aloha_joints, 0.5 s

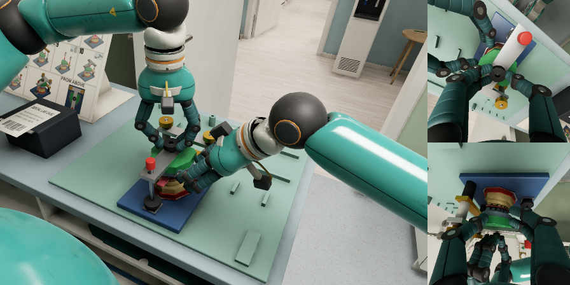R joints 100 79 -46 133 106 -59 -99, 400 -47 97, 13 66 -74, -99 5 -14, 35, tips 0 -26 146, 12 26 147, -12 25 147. L joints 130 46 -61 105 -69 103 -147, 406 7 134, 3 -3 -100, -49 87 -4, 20, tips 0 19 145, 12 -18 146, -12 -19 146. Torso joints 371. Base. Camera 24 -224 467, 75 29 -60, 41 -91 8
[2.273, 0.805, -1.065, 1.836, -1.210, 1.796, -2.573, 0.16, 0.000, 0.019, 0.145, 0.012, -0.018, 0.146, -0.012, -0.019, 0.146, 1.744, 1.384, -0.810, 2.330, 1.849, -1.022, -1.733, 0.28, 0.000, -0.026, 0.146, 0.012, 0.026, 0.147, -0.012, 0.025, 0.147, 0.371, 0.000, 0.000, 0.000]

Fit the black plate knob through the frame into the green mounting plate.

[2.286, 0.807, -1.083, 1.839, -1.206, 1.786, -2.425, 0.24, 0.000, 0.024, 0.145, 0.012, -0.023, 0.146, -0.012, -0.024, 0.146, 1.744, 1.383, -0.810, 2.330, 1.850, -1.022, -1.734, 0.27, 0.000, -0.026, 0.146, 0.012, 0.026, 0.147, -0.012, 0.026, 0.147, 0.371, 0.000, 0.000, 0.000]
